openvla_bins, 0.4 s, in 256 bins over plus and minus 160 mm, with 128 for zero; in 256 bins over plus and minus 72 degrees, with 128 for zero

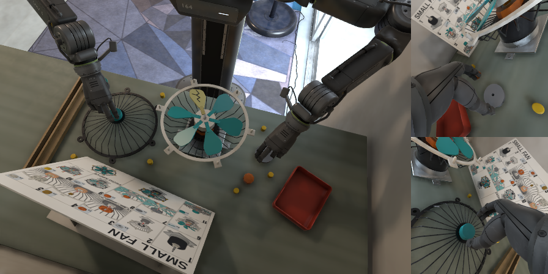R -272 -86 726, -4 42 90, 37 85 -38, 55, tips 12 5 104, 20 73 106, 5 73 105, -8 34 56, -18 33 50. L 185 33 739, -4 43 90, 73 -61 32, 72, tips 13 3 104, 19 -82 105, 5 -82 105, -8 -34 55, -18 -33 50. Base. Camera 732, 4 -42 -90

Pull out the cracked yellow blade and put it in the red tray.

128 128 128 128 128 128 175 128 128 128 128 128 128 128 128 128 128 128 128 128 128 128 128 128 128 128 128 128 197 128 133 127 124 123 127 127 161 109 128 128 128 128 128 128 128 128 128
